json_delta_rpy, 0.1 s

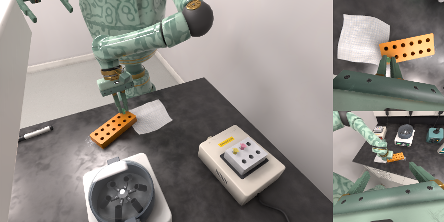R 377 -28 334, 25 75 -62, 95 -30 2, 110. L 438 210 48, 19 22 -96, 76 -65 0, 12. Camera 870 557 540, -67 -28 -69, -36 93 -2

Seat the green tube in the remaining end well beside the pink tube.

{"left": {"position": {"x": -0.2, "y": -0.2, "z": 4.3}, "grip": 0.07}}
